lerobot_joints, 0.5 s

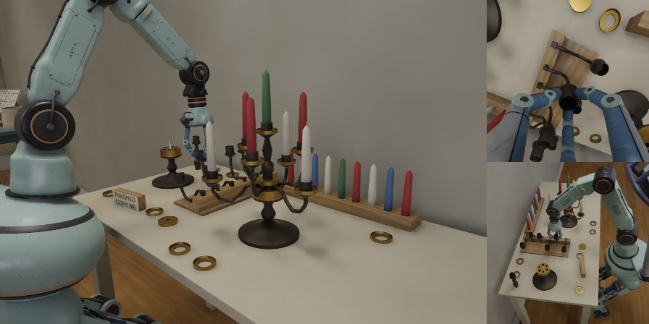R joints 20 13 115 0 43 -90, 373 -160 886, -2 -6 -100, 34 94 -7, 24, tips 0 -20 146, 18 11 146, -17 10 146. Torso joints 189. Base. Camera -556 -895 1172, 82 51 -26, 52 -85 -3
{"j1.pos": 20.3, "j2.pos": 12.5, "j3.pos": 114.7, "j4.pos": -0.3, "j5.pos": 42.7, "j6.pos": -89.6, "grip.pos": 17, "thumb_x.pos": 0.0, "thumb_y.pos": -19.6, "thumb_z.pos": 146.4, "index_x.pos": 17.7, "index_y.pos": 10.6, "index_z.pos": 146.1, "middle_x.pos": -16.6, "middle_y.pos": 9.6, "middle_z.pos": 145.7, "t1.pos": 188.8, "forward.pos": 0.0, "left.pos": 0.0, "turn_left.pos": 0.0}

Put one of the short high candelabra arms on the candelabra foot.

{"j1.pos": 20.4, "j2.pos": 9.3, "j3.pos": 112.8, "j4.pos": -0.2, "j5.pos": 47.9, "j6.pos": -89.9, "grip.pos": 6, "thumb_x.pos": 0.0, "thumb_y.pos": -5.6, "thumb_z.pos": 140.4, "index_x.pos": 1.6, "index_y.pos": 1.4, "index_z.pos": 138.0, "middle_x.pos": -1.5, "middle_y.pos": 0.8, "middle_z.pos": 137.7, "t1.pos": 188.8, "forward.pos": -0.2, "left.pos": -0.1, "turn_left.pos": 0.0}
